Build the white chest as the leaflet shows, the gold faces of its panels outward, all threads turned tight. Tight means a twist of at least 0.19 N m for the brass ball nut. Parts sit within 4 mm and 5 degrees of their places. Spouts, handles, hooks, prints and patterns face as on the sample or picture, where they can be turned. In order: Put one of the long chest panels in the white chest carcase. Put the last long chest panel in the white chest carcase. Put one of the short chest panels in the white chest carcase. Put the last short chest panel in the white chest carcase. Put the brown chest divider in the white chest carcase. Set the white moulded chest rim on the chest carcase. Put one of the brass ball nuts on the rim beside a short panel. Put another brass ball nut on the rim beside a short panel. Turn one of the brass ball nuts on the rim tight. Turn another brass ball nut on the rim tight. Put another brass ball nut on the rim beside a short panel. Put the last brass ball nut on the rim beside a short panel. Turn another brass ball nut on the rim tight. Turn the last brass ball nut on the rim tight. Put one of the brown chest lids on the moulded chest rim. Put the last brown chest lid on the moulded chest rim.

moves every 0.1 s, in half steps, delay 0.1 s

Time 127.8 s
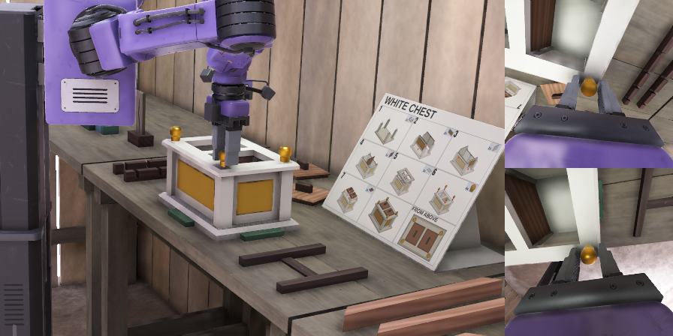C515 R490608668500600500563500423038e498528588 L491608740500600500431500572037e451492782

R500500500500344500500e502544487 L501498502500346500500e501456417
R500500500500342500500 L501498502500346500500
R500500500500356500500 L500500500500358500500
R500500500500380500500e499532491 L500500500500380500500e502472415
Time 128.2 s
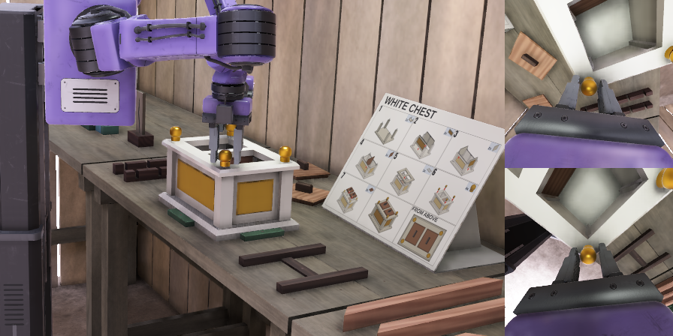C515 R490608668500600500600500499038e498534587 L491608740500600500400499495037e451484768

R500500500500414500480 L500500500502416499481
L501500502502452499500
R500500500500478500500
hold
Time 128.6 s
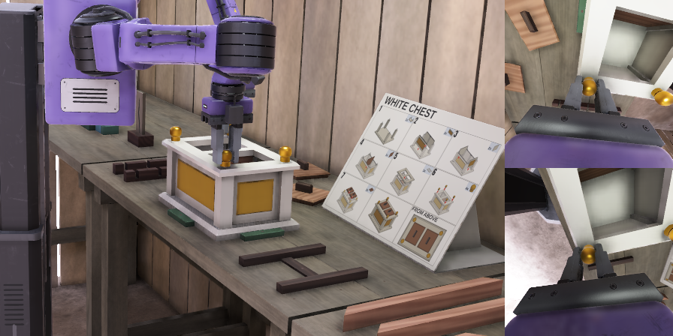C515 R490608668500600500590500544026e498538586 L491608740500600500413500450026e452481757

R500500500500516500500 L500500500500518500500
R500500500500552500500 L500500500500552500500
R500500500500590500500e499476503 L500500500500590500500
R500500500500622500500 L500500500500622500500
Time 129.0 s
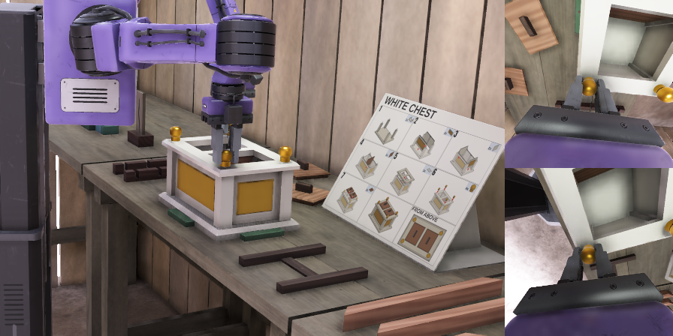C515 R490608668500600500595500532026e498538586 L491608740500600500407500462026e452481757

R500500500500642500500e499468506 L500500500500640500500
R500500500500652500500 L500500500500650500500
R500500500500656500500e498464508 L500500500498654501500e499542594
R500500500502656499500 L500500500498656501500
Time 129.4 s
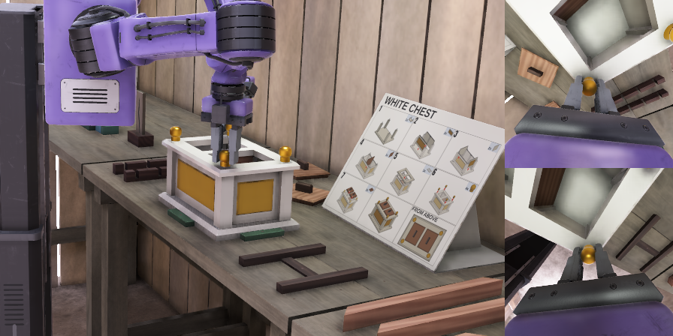C515 R490608668500600500590500456026e498533587 L491608740500600501407500537026e451484767

R500500500502656499500e495462510 L500500500498656501500e496556596
R500500500502656499500 L500500500498654501500
R502500499500656500500e494458513 L500500500498654501500e495564583
R502500499500658500500 L500500500500654500500
